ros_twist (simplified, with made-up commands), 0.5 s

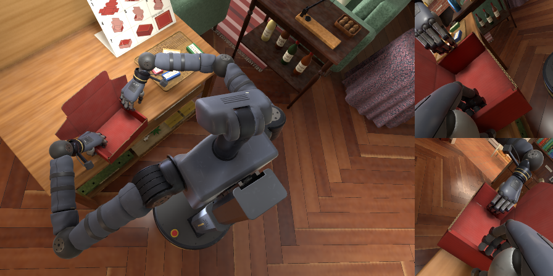R 485 104 874, 1 2 -100, -37 93 1, 30, tips 15 24 125, 21 69 125, 4 69 125, -13 69 121, -28 72 109. L 392 333 811, 0 2 -100, -39 92 1, 30, tips 15 -26 123, 21 -70 125, 4 -72 124, -12 -77 122, -28 -72 109. Base. Camera -81 271 1917, 24 -32 -91, -52 -84 16

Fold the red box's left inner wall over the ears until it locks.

right_twist: {linear: {x: 0.000, y: 0.000, z: 0.000}, angular: {x: 0.00, y: 0.00, z: 0.00}}
right_gripper: {position: 0.039}
right_thumb: {thumb_x: 0.000, thumb_y: 0.000, thumb_z: 0.000}
right_index: {index_x: 0.000, index_y: 0.000, index_z: 0.000}
right_middle: {middle_x: 0.000, middle_y: 0.000, middle_z: 0.000}
right_ring: {ring_x: 0.000, ring_y: 0.000, ring_z: 0.000}
right_little: {little_x: 0.000, little_y: 0.000, little_z: 0.000}
left_twist: {linear: {x: -0.004, y: 0.008, z: -0.002}, angular: {x: 0.09, y: 0.04, z: -0.01}}
left_gripper: {position: 0.009}
left_thumb: {thumb_x: 0.002, thumb_y: -0.018, thumb_z: -0.006}
left_index: {index_x: 0.000, index_y: 0.012, index_z: -0.003}
left_middle: {middle_x: 0.000, middle_y: 0.010, middle_z: -0.002}
left_ring: {ring_x: 0.000, ring_y: 0.010, ring_z: -0.002}
left_little: {little_x: 0.001, little_y: 0.007, little_z: 0.000}
cmd_vel: {linear: {x: 0.000, y: 0.000}, angular: {z: 0.000}}
